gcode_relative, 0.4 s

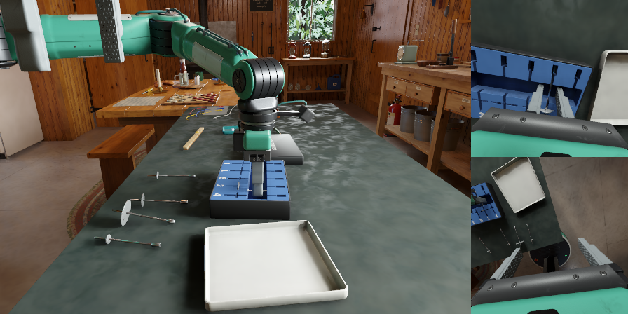R 531 -91 302, 0 0 -100, 0 -100 0, 110. L 671 194 39, -1 0 -100, 8 -100 0, 25. Camera 731 -383 307, -17 93 -33, 99 17 -3

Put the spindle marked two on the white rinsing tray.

T2 G91 G1 X0.5 Y-0.3 Z-3.0 A0.5 B0.2 C0.0 S24.6
